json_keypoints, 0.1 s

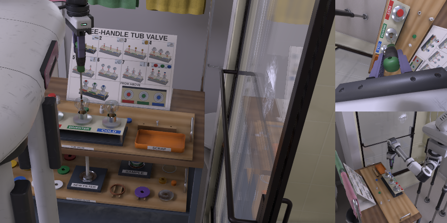R 585 -194 1167, -1 0 -100, 91 40 0, 31. Base. Camera -644 -339 1700, 85 -10 -52, -8 -99 7
{"arm": {"points": [585.5, -194.7, 1287.2, 561.7, -204.4, 1167.3, 608.1, -183.9, 1167.1]}, "base": [0.0, 0.0, 0.000]}

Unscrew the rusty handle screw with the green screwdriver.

{"arm": {"points": [585.3, -195.2, 1280.2, 565.9, -203.3, 1160.3, 603.3, -186.0, 1160.2]}, "base": [-0.1, 0.0, 0.000]}
